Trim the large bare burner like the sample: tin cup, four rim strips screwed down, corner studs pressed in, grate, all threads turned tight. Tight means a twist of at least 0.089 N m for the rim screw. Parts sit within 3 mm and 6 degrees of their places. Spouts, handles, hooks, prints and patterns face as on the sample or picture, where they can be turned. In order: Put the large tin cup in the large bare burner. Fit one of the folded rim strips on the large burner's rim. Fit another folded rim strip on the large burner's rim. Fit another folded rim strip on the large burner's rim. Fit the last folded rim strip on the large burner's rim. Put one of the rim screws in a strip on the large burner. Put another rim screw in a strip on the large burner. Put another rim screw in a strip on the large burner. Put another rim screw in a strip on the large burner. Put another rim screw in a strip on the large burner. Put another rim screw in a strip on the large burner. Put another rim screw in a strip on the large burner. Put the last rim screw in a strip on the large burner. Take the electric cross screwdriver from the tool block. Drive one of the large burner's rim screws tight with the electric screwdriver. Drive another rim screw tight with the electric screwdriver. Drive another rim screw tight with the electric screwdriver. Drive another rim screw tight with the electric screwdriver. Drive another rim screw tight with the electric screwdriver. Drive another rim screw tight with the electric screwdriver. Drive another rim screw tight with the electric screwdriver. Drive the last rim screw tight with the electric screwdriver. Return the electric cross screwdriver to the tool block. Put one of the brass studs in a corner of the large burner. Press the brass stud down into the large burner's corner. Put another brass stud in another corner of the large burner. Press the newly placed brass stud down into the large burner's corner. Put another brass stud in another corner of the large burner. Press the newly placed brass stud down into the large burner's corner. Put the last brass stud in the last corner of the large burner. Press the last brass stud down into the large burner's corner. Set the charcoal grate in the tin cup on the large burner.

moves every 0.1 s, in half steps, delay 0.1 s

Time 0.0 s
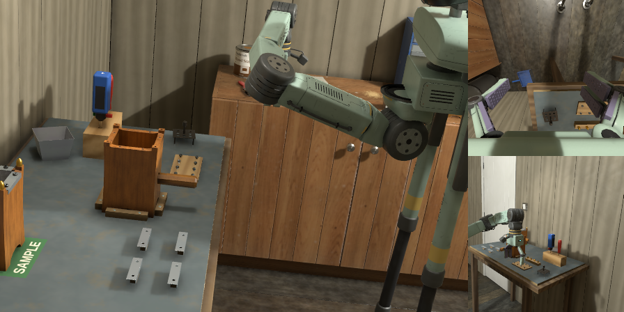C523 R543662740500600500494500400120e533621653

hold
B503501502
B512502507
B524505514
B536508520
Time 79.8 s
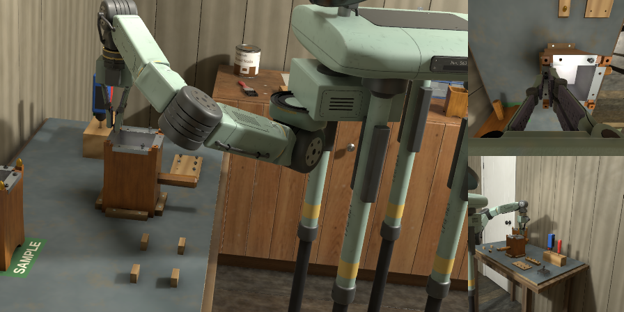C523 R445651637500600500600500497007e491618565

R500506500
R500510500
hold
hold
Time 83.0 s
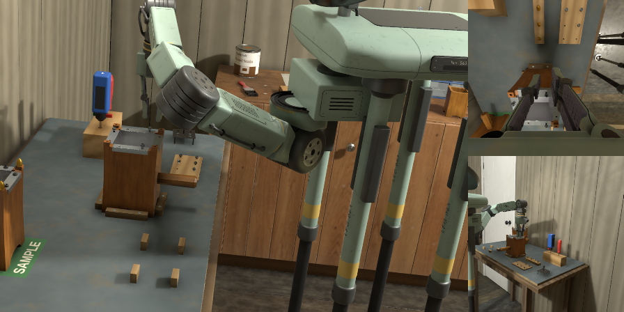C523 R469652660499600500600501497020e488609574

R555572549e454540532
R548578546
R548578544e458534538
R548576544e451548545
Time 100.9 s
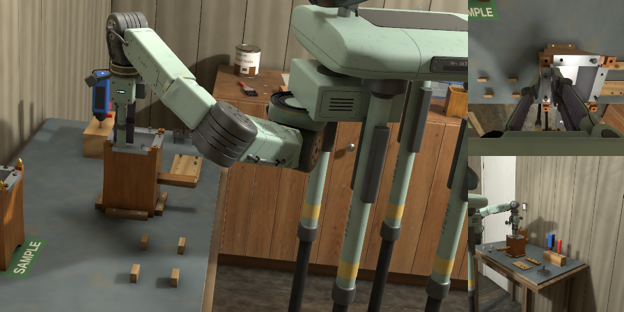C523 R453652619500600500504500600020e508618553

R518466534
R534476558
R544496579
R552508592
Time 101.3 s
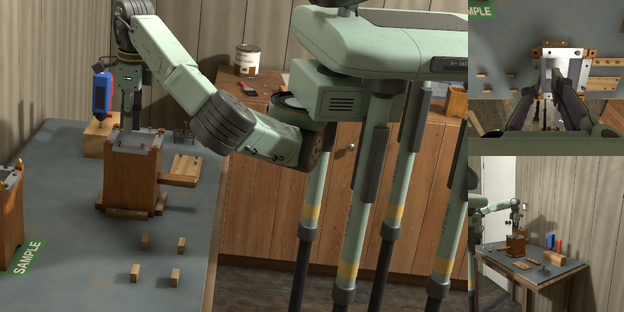C523 R458646628500600500504500600020e505612557

R552510594
R555510596e463476543
R555512596e444496548
R552520590e436506552
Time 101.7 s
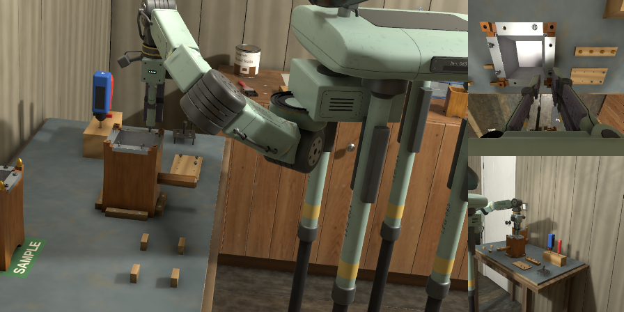C523 R469648648500600499504501600020e497607567

R548534589e431518557
R547550583e433524559
R542566575e429540559
R539572570e441532560
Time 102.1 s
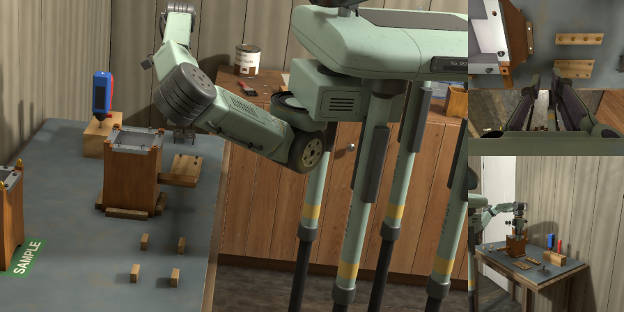C523 R480657666500600499504501600020e482612579

R539576568e442538566
R539576568e443544572
R537576568e451534575
R537574566e463518575
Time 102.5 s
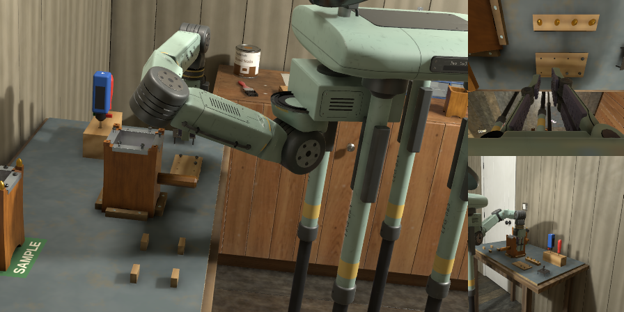C523 R488673681500600499504501600020e470619595

R534570562
R526558547
R515542526
R505524511
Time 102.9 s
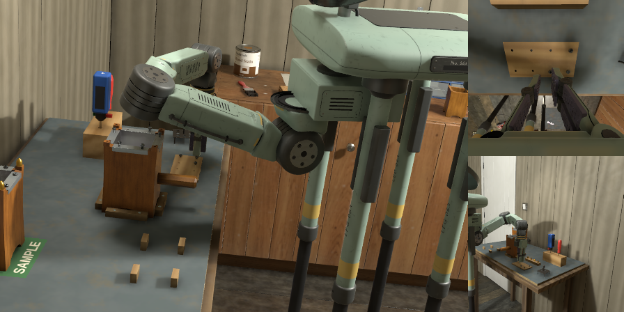C523 R494687693500600499504501600020e466621608

R501510504
R500502500
hold
hold
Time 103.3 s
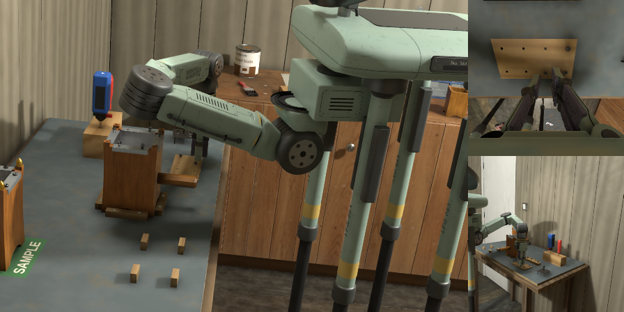C523 R495689693500600500504500600020e465622608

hold
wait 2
R500508500
R500518500
R500522500
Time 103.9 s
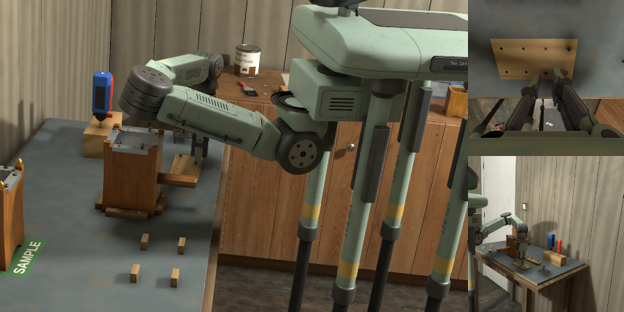C523 R495691693500600500504500600020e465623608

R500520500
hold
hold
R500500500
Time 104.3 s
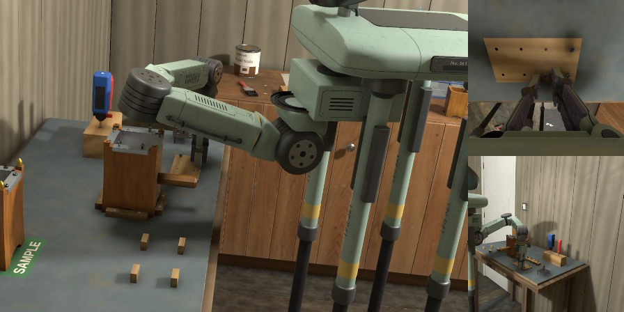C523 R495693693500600500504500600020e465624608

R500500500500500500480
hold
hold
hold
hold
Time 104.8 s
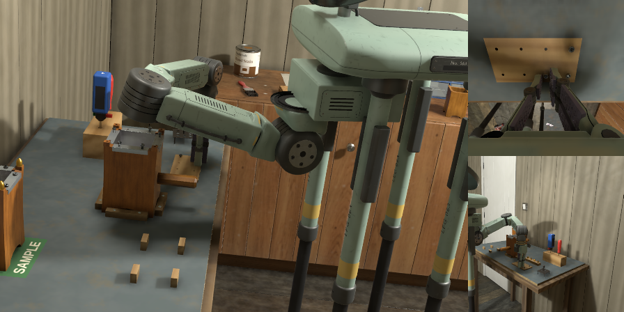C523 R495693693500600500504500600008e465624608

hold
hold
hold
hold
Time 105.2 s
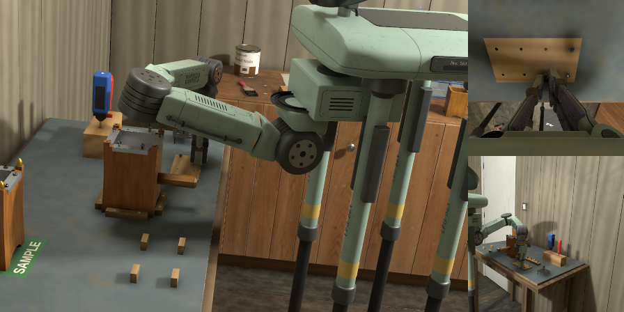C523 R495694693500600500504500600008e465624608

hold
R498488500
R498470496
R488448487
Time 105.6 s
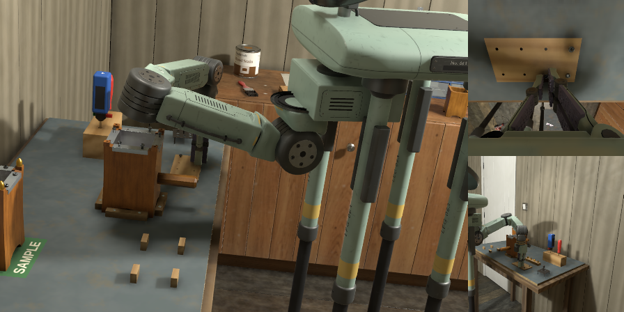C523 R494692693500600500504500600007e465622608

R477430475e517480460
R464424456e521490441
R452424444
R448426438
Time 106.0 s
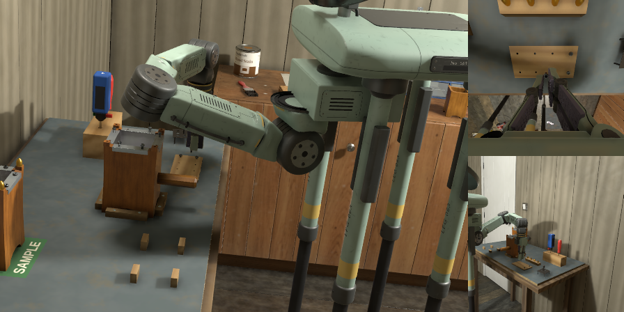C523 R489677686500600501504499600007e470619596

R448426438
R446426438
R446426436
R446428436e527498456
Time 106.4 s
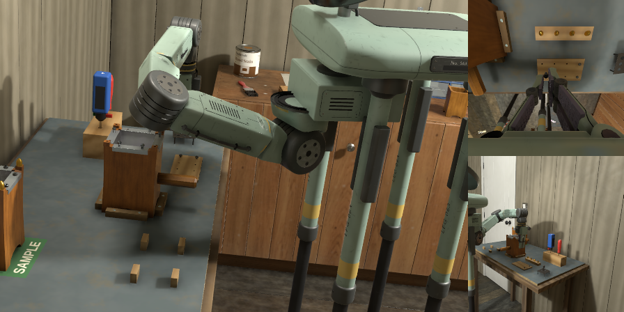C523 R477661673500600501504499600007e477618583

R446432438e524498465
R439444431e527498462
R436462425e541482456
R434480424e541488456
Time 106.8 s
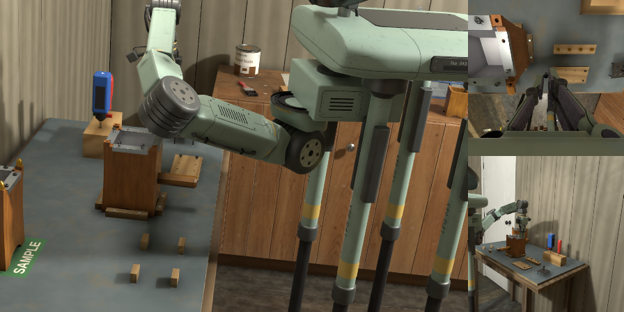C523 R465648659501600501504499600007e484617574

R441494429
R458508453e517508476
R477514475e516496484
R493510491e515486492
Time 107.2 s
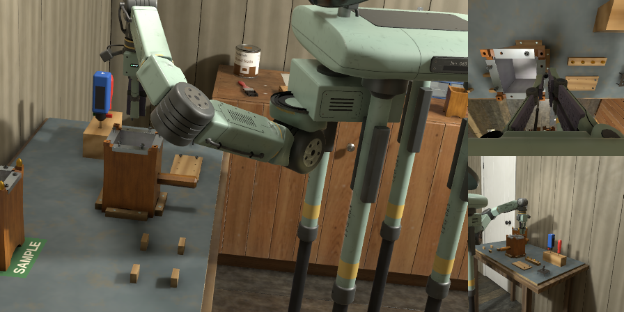C523 R454647646501600501504499600007e489617568

R498504498e514484496
hold
R500500500
hold
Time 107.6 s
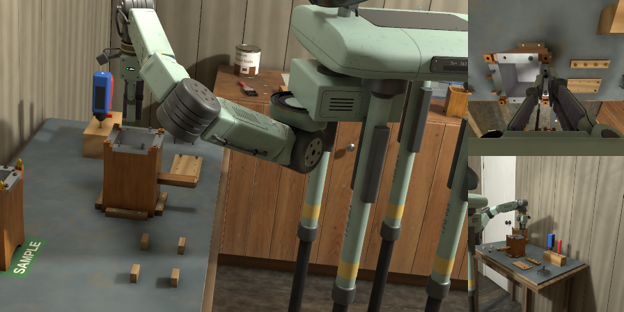C523 R454648646500600500504500600007e490615568

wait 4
R500506500
R500512498
R500514498
R500512500
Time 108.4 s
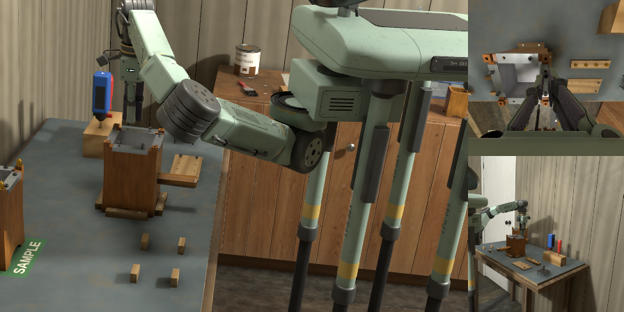C523 R454650645500600500504500600007e490616567

R500510500
R500508500
R500508500
R500508500
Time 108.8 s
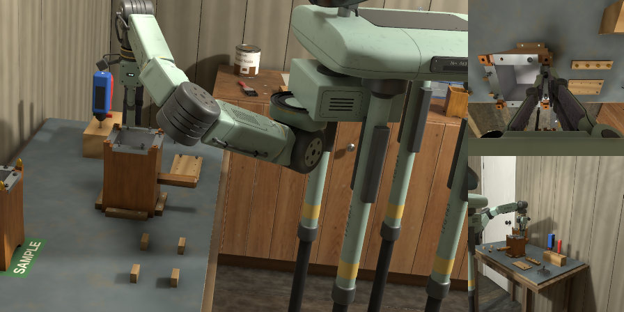C523 R454652645500600500504500600007e490617567

hold
hold
R500502500500500500512
hold
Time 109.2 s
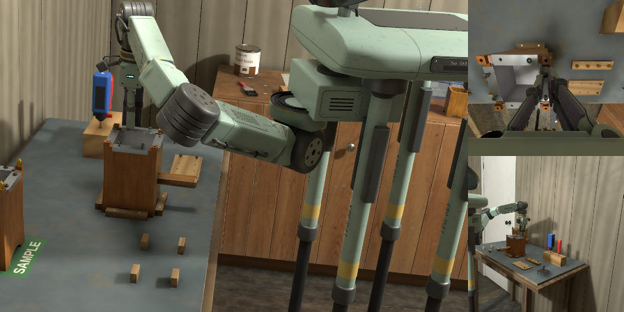C523 R454652646500600500504500600007e490617567

hold
hold
R500496500
R500486500
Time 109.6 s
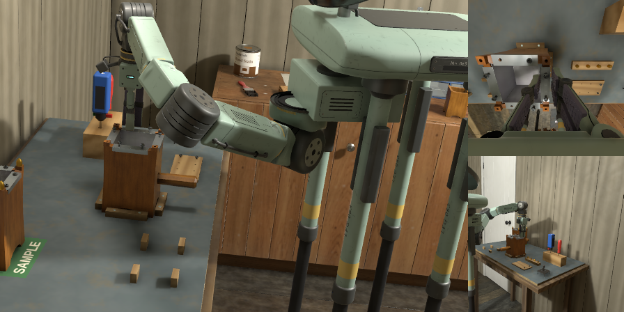C523 R454653645500600500504500600020e490617567

R502474504
R513474523
R524482547
R535506570
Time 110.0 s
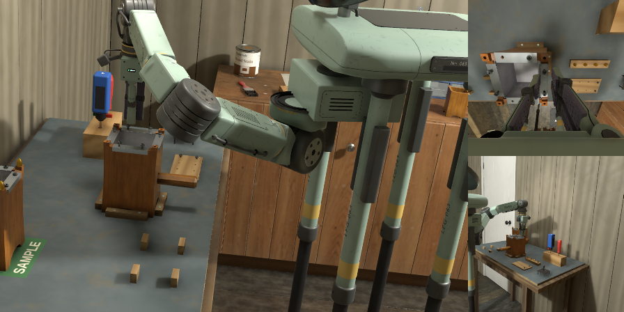C523 R456648649500600500504500600020e489613570

R543530585
R545548587
R543558583e458506552
R540566580e445536555
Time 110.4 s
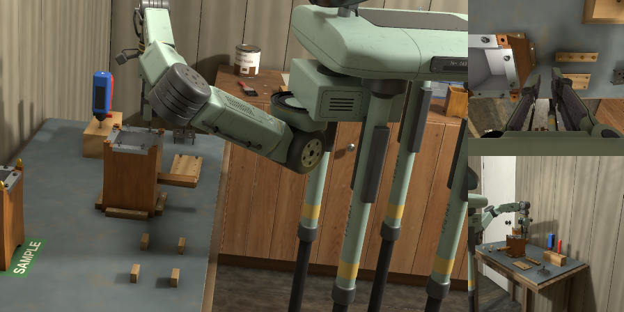C523 R465655666500600499504501600020e482611581

R540568580e443540562
R540568578e456524564
R542566577e464510567
R542566577e465516575
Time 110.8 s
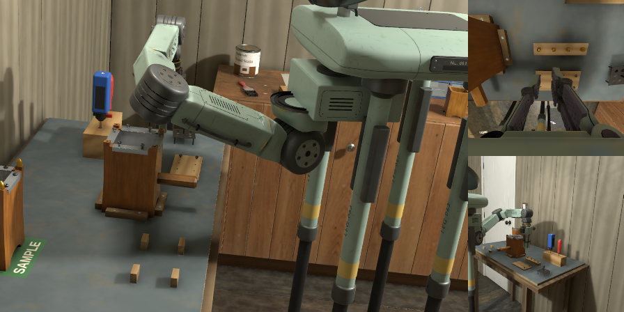C523 R473669683500600499504501600020e471616595

R540566578e458544580
R535562572e461550577
R532558564e475532572
R522544544e486520548
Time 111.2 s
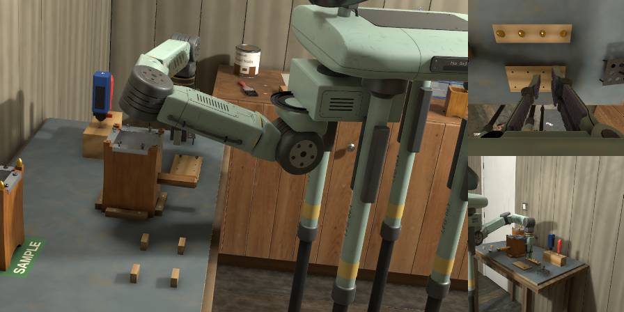C523 R481683699500600499504501600020e464624612

R511530521e493514523
R503516508
hold
R500500500
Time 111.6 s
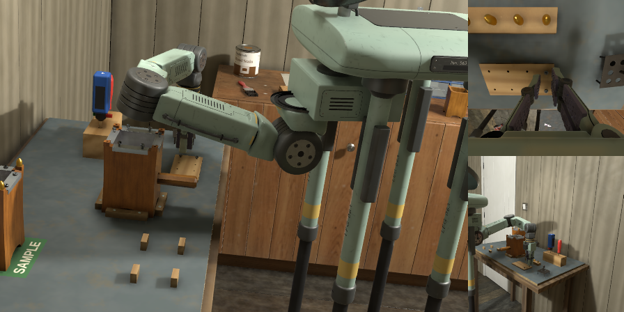C523 R484689704500600500504500600020e463626616

hold
hold
R500500500
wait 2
R500508500
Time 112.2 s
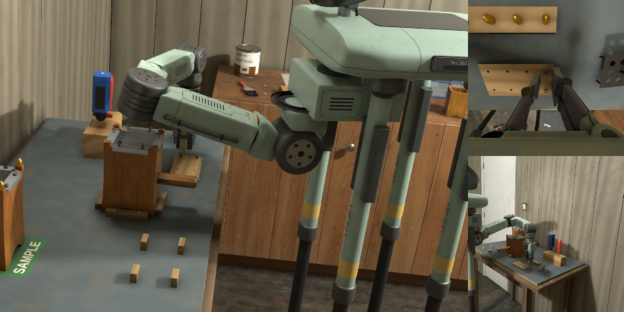C523 R484689704500600500504500600020e463626616

R500518500
R500522500
R500520500
R500512500
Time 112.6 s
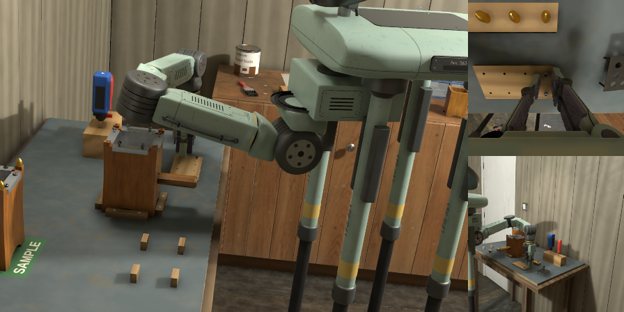C523 R484693704500600500504500600020e462627616

hold
hold
R500500500500500500480
hold
hold
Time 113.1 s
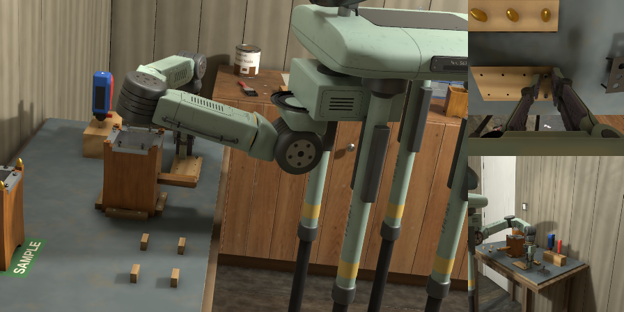C523 R484694704500600500504500600018e462628616

hold
hold
hold
hold
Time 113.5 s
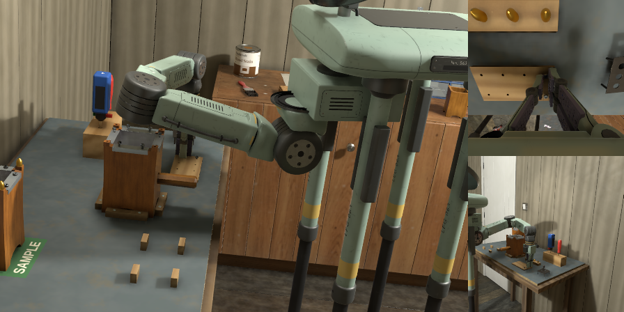C523 R484694704500600500504500600008e462628616

hold
hold
hold
R500486500
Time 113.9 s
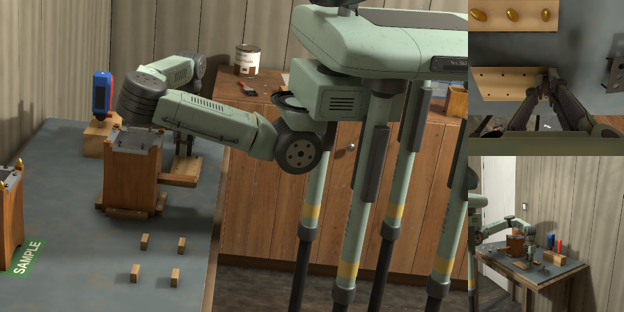C523 R484694704500600500504500600007e462628616

R498472498
R495456493500496500500
R492448485500490500500
R484446470500478500500
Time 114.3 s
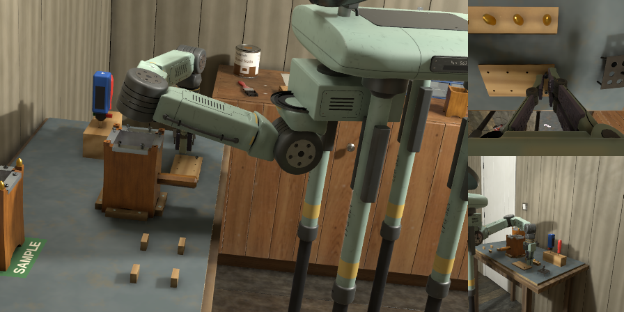C523 R483687703500600500502500600007e464623613

R476450453500468500500
R473452445500466500500
R471450443498464500500
R471450443498462498500
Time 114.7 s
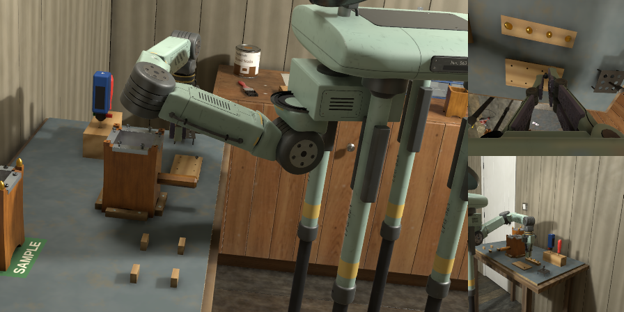C523 R478676693500600501479499598007e469617601

R471448443500462498500e529482444
R471450443500464500500e531482446
R471450445498464500500e532478452
R471448443498462500500
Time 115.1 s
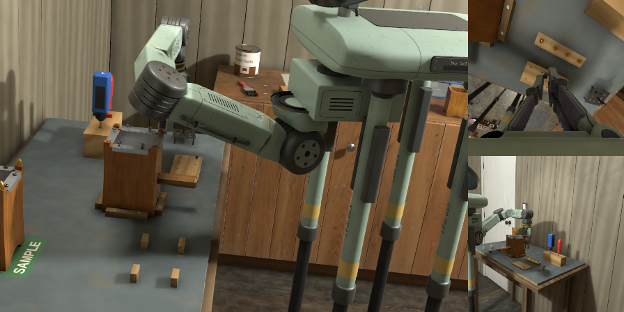C523 R472665680500600501453499588007e476613589

R469448444498462500500
R471450443498462500500
R471452445500462500500
R471458445500464500500
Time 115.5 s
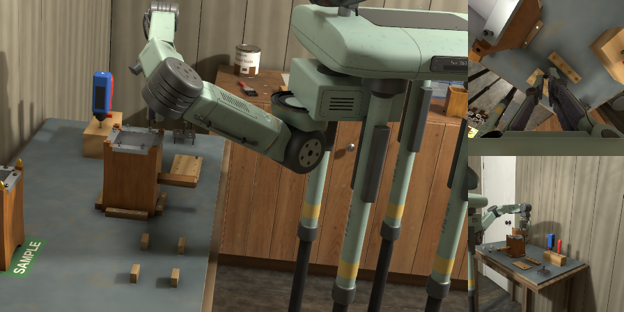C523 R465653668500600500430500571007e484608580

R471468445500466500500
R468478440498464500500
R465484430498464500500e534500463
R462492426500464500500
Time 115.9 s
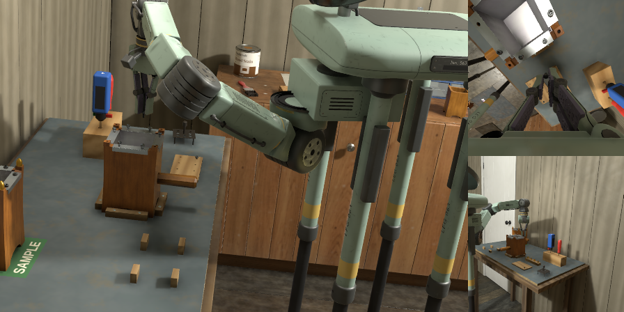C523 R459647655500600500413500550007e492606572

R460498426500462500500
R460500426498462500500
R463500428498464500500
R463500430500464500500
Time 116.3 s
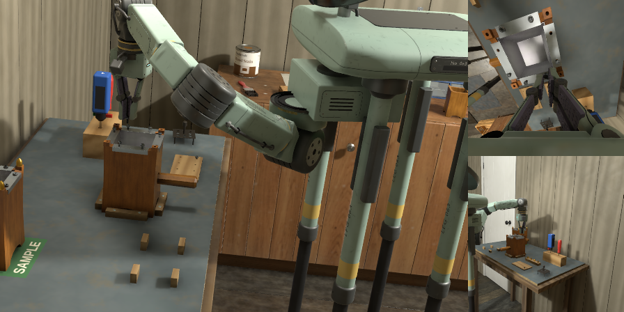C523 R451646639500600500403500524007e499607565

R468502436500466500500
R478508456498478500500
R490514481498490500500
R495512495e497510494
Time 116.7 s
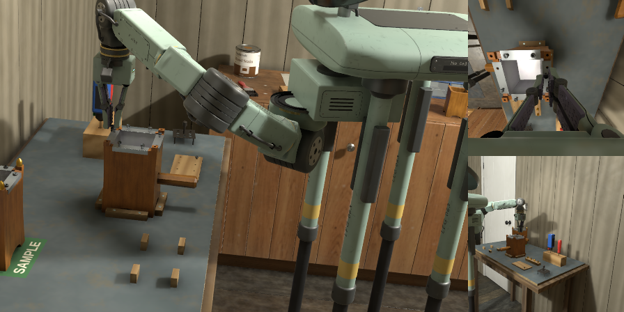C523 R445647628500600500400500504007e503607562

hold
R500500500
hold
hold
hold
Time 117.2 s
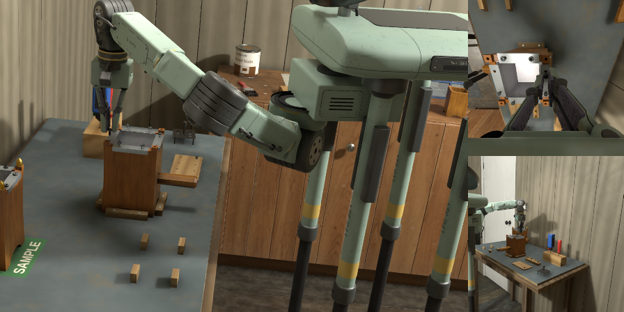C523 R445648627500600500400500504007e503608561

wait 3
R500506500
R500512500
R500514500
R500512500
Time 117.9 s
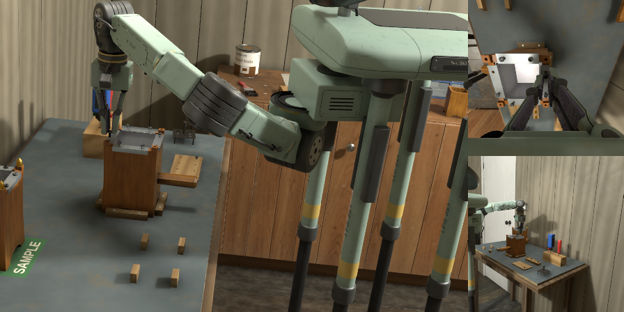C523 R445650627500600500400500504007e502609561

R500508500
R500508500
R500508500
R500508500
